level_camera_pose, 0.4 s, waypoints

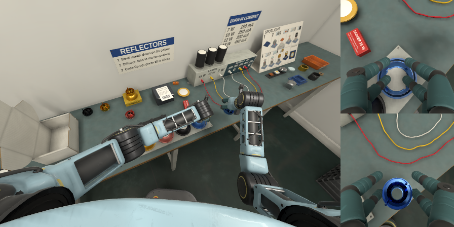R 334 551 439, 12 84 53, 98 0 -22, 49, tips 19 -32 131, 19 33 131, -19 33 131, -19 -33 131. L 173 590 408, 20 85 49, 92 0 -38, 23, tips 19 20 131, 19 -20 131, -19 -20 131, -19 18 131. Base. Camera 1456, 0 82 58, 100 0 0
R584638360512584553598500478049t500500500i500500500m500500500r500500500 L543647352520585549592500462023t500500500i500500500m500500500r500500500 B500500500

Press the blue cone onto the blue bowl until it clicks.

Rt500500499m500474493r500527493 L543647352520585549592500462019t500498500i500503500m500503500r500499500
